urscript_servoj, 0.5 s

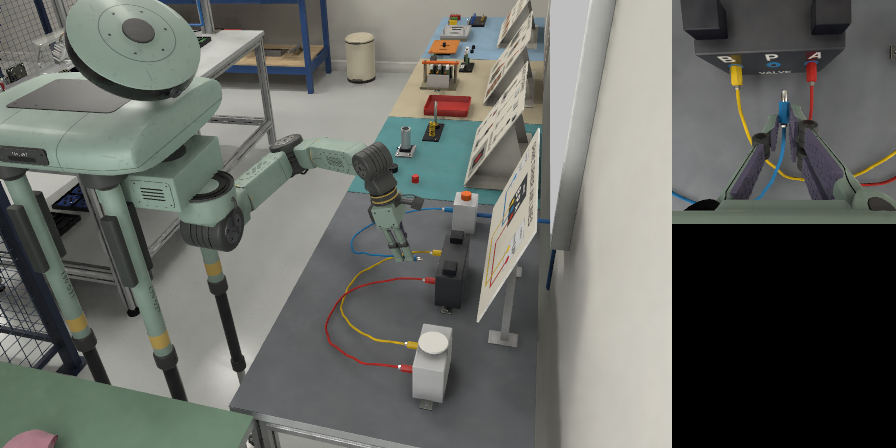R joints -86 88 71 126 90 92 -37, 636 150 91, 29 -3 -96, -5 -100 1, 13. Torso joints 619. Base. Camera 857 -944 918, -28 79 -55, 95 29 -7
servoj([-1.5050, 1.5416, 1.2374, 2.2043, 1.5678, 1.6115, -0.6391])
rq_move(228)
set_torso([0.619])
set_base([0.000, 0.000, 0.0000])

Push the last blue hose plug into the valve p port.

servoj([-1.4552, 1.5432, 1.3093, 2.1236, 1.6017, 1.6146, -0.6465])
rq_move(255)
set_base([0.000, 0.000, -0.0001])
